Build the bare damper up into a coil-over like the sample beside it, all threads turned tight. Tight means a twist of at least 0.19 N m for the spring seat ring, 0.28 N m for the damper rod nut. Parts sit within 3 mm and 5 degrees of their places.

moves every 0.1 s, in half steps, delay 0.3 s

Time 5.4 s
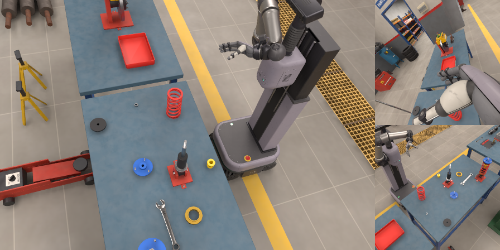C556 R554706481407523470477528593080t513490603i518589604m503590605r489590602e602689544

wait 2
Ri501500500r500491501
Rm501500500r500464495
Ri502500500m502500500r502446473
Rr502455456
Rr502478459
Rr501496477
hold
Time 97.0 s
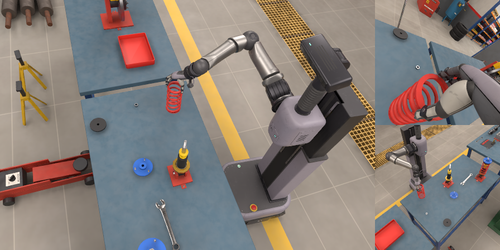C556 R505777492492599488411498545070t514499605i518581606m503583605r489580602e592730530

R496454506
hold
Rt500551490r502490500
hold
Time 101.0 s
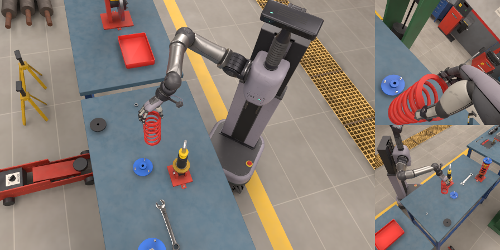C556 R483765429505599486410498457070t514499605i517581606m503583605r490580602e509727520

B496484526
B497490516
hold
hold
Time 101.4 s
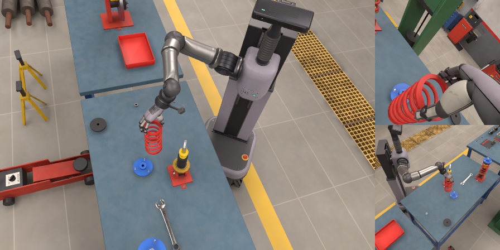C556 R485765419506599487416498446070t513499605i517581606m503583605r490580602e501727513

hold
hold
hold
R504486503
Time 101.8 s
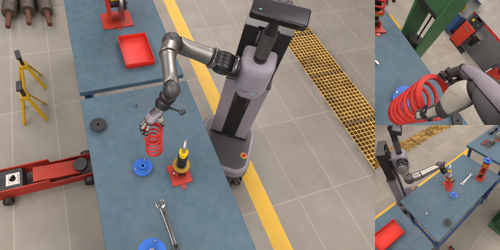C556 R485765418506599487417498445070t513499605i517581606m503583605r490580602e500727513

R507478501
R513462498t500551490
R517448498
R521430496
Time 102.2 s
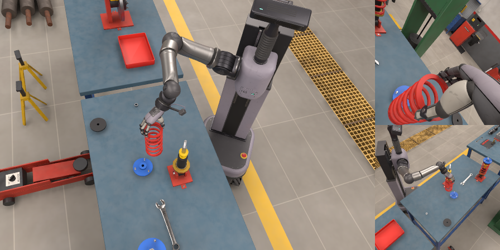C556 R485765418507599487417498445070t513499605i517581606m503583605r490580602e500727513

R524414495
R528400493e520464481
R530390492500502500500e520468477
R532386493
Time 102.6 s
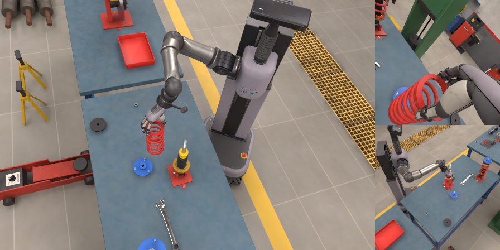C556 R487759417507599487417498445070t513499605i517581606m503583605r490580602e501724512

R532384493
R532384493
R534384492
R535384489499496503500
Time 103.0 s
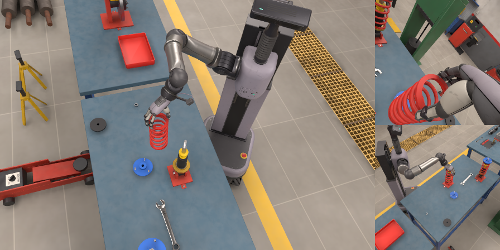C556 R492741416507599487416499445070t512499605i517581606m503583605r490580602e506716507

R537386488499490503500
R540388487501482502500
R544392485500478500500
R547402479500474500500
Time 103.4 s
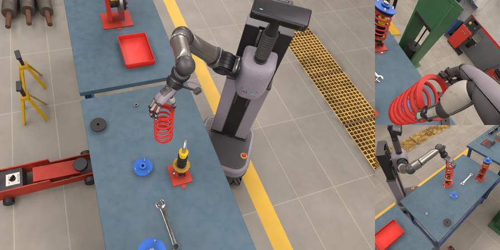C556 R497722414506599487417498445070t512499605i517581606m503583605r490580602e513708502

R552416474498472501500
R557438467498474501500
R562458463498478501500
R565482459500484500500
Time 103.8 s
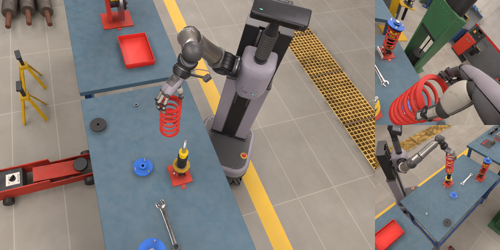C556 R503706410508599488424499434070t512499605i517581606m503583605r490580602e521703494

R565500459501488502500
R559514462
R551516468498496501500
R539512479
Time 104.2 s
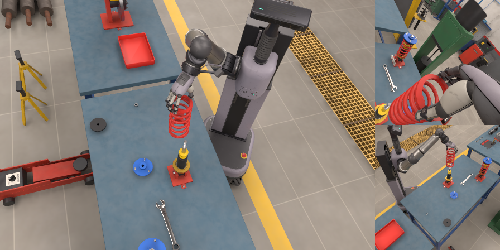C556 R512700405509599489433498426070t512499605i517581606m503583605r490580602e526701488

R525506488500498500500
R515500495
R509496500
hold
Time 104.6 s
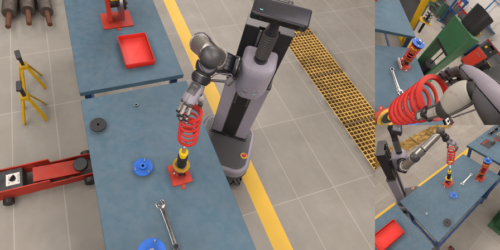C556 R521704398509599489435498424070t512499605i517581606m503583605r490580602e528701485

R504492504498500501500
hold
hold
hold
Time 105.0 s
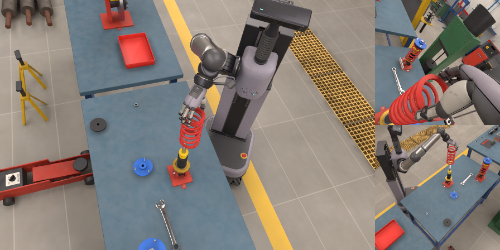C556 R522705397510599490436498423070t512499605i517581606m503583605r490580602e529701484

Rt502550490m502480499r500490501
hold
R504492504
hold
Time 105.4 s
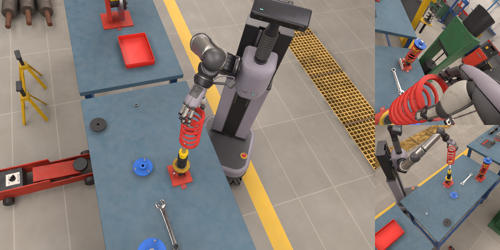C556 R522705397509599489436498423070t512499605i517581606m503583605r490580602e529701484

hold
R501494506
R499496507
R494500510
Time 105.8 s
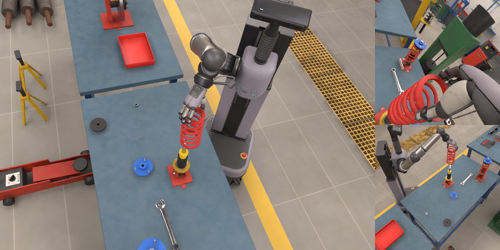C556 R522704397509599489436498423070t512498605i517580606m503583605r489580603e529701484

R488506512
R487520513
R486538512t502551490r502492500
R491562509
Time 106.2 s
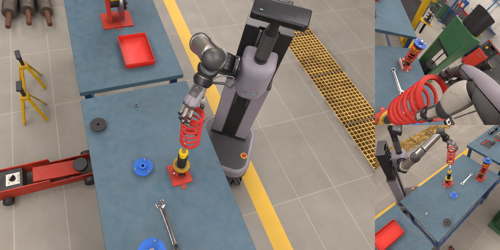C556 R521705398509599489436498423070t512498605i517580606m503583605r489580603e527702486

R496580506
R501588506
R504584504
R504564504
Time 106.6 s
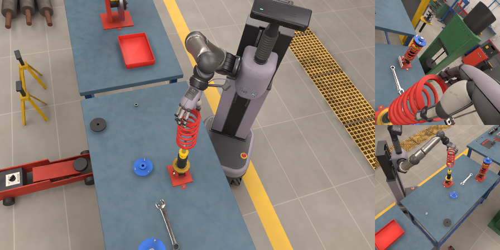C556 R518711399509599489436498423070t512498605i517580606m503583605r489580603e523704489

R504542503
R504518503
hold
hold
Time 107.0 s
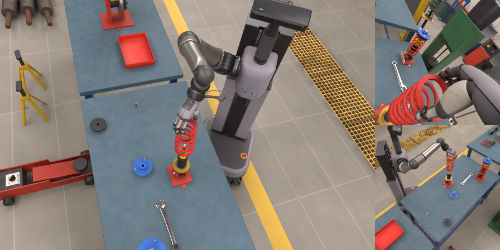C556 R518728399509599489436498423070t512498605i517580606m503583605r489580603e515709494

hold
hold
hold
hold
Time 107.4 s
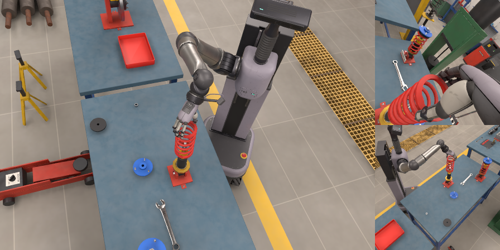C556 R518730399509599489436498423070t512498605i517580606m503583605r489580603e515709494

hold
hold
R504494503
R504498503
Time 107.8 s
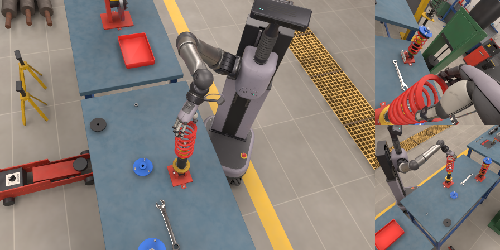C556 R518730399509599489436498423070t512498605i517580606m503583605r489580603e515709494

R504508503
R504522503
R504538503
R504554503
R504564503
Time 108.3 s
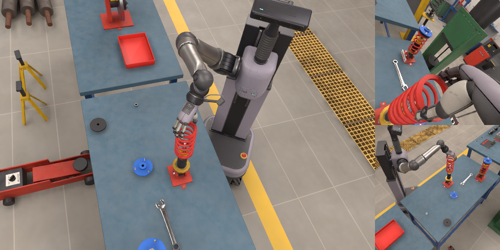C556 R518731399509599489436498423070t512498605i517580606m503583605r489580603e514709494

R504570503
R504572503
R504572503
R504568503
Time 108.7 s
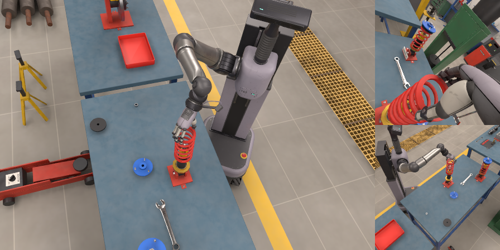C556 R518743399509599489436498424070t512498605i517580606m503583605r489580603e511713495

R504558503
R504544503
R504528503
hold
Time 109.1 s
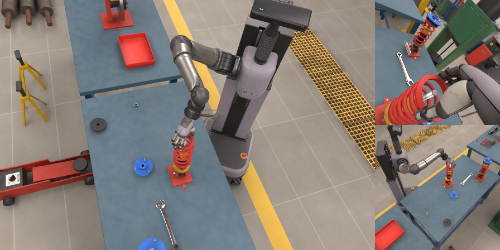C556 R518756399509599489436498423070t512498605i517580606m503583605r489580603e508716495

hold
hold
hold
R502494504
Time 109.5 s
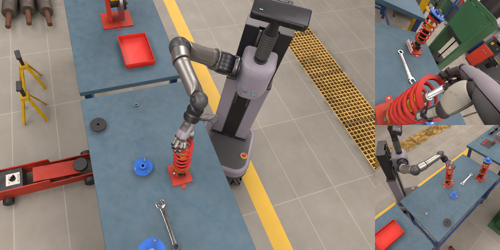C556 R518760399509599489436498423070t512498605i517580606m503583605r489580603e507718495

R502498504
R502502504
R502506504
R504506503
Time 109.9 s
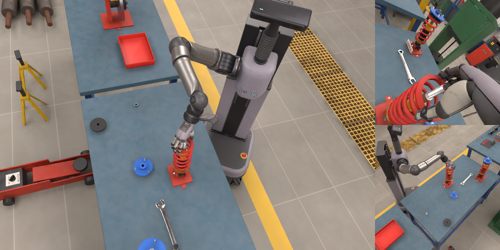C556 R518761399509599489436498423070t512498605i517580606m503583605r489580603e507718495

R504506503
R504504503t503551490
R504504503
R502506504
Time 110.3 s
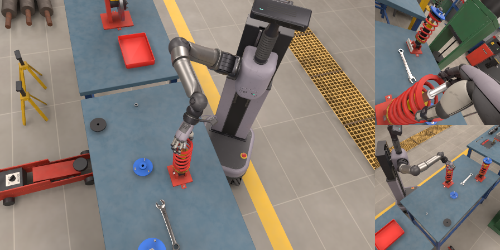C556 R518763399509599489436498423070t512498605i517580606m503583605r489580603e507718495

R504506503
R504504503
R502504504
R501492502
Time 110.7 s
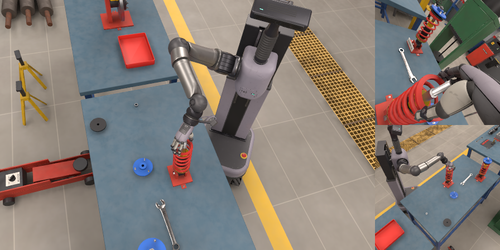C556 R518764399509599489436497423070t513498605i517580606m503583605r489580602e507719495

hold
hold
hold
R504494503
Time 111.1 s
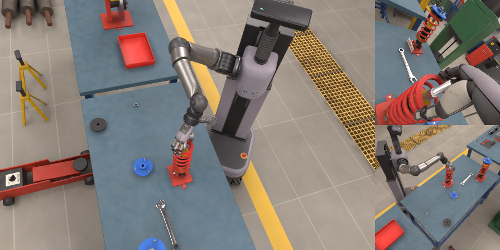C556 R518764399509599489436497423070t514498605i517580606m503583605r489580602e507719495

hold
R504498503t501539496i499477500m502486500r501494500
Rt500513501i499492501m501495500r500498500
Rt500499500i500501500m500501500r500501500
Rt500498500i499502500m500502500r500502500
Rt500498500i499503500m500503500r500504500
R501498502t500498500i499503500m500504500r500505500
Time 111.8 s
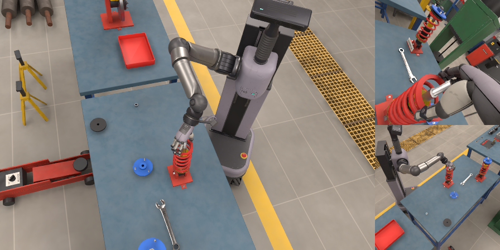C556 R518765399509599489436497423072t514497605i518581606m503583605r489580602e507719495

Rt499490496i500510496m500510497r500513497
Rt499489495i500511494
Rt499492497i500508496
hold
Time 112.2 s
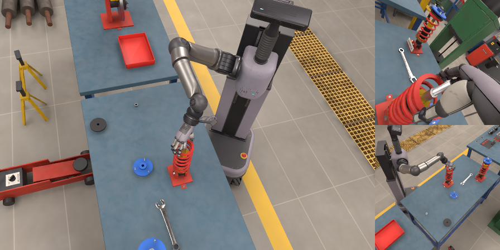C556 R518764399509599489436497423080t514493604i517586605m503587605r489585602e507719495

hold
hold
R503498501i501503498
hold
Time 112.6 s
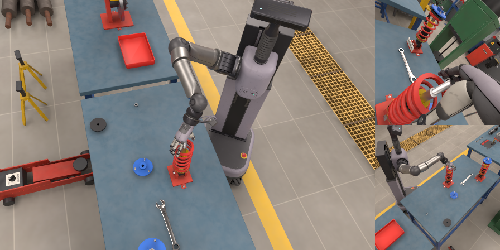C556 R518764399509599489436498423080t513484601i517591603m503594603r489594600e507719495

R503496501
R503492501i500503498
R503482501i500503498
R503466501i500503498
R503448501i500503498
R500432500i500503498
R498424501i500503498
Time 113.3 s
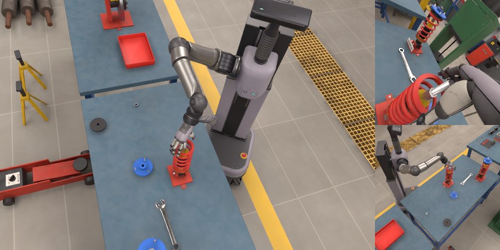C556 R518764400509599489436498423080t513484601i518591603m503595603r489595600e507719495

R491432504
R485446505
R479466506
R480482505500502500500
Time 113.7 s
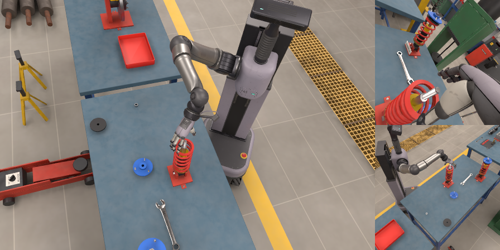C556 R517752400509599489436498423080t513484601i517591604m503595603r489595600e509715496

R487494504
hold
hold
hold
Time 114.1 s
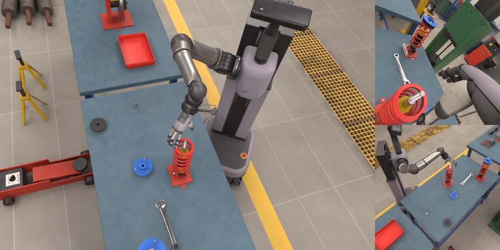C556 R514747400509599489436498424080t513484601i517591604m503595603r489595600e509715497

hold
hold
R502500499
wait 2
R502500499i500503498 B500498503
Ri500503498 B499493511
Ri500503498 B498489517
